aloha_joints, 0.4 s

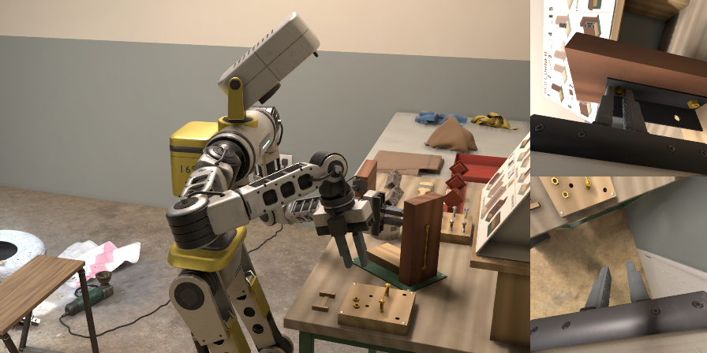R joints 69 85 -53 123 86 -91 141, 385 -360 1053, 30 -1 -95, 93 -23 30, 24. L joints 1 11 -34 119 -36 -32 -49, 487 45 985, 96 -27 1, 1 2 -100, 14. Torso joints 427. Base. Camera 477 -1584 1667, -21 92 -33, 97 22 0
[0.023, 0.200, -0.597, 2.083, -0.634, -0.563, -0.852, 0.13, 1.210, 1.487, -0.927, 2.155, 1.510, -1.582, 2.456, 0.22, 0.427, 0.000, 0.000, 0.000]

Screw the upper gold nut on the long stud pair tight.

[-0.069, 0.122, -0.487, 1.962, -1.137, -0.193, -0.861, 0.08, 1.210, 1.486, -0.927, 2.154, 1.509, -1.583, 2.457, 0.22, 0.427, 0.000, 0.000, 0.000]
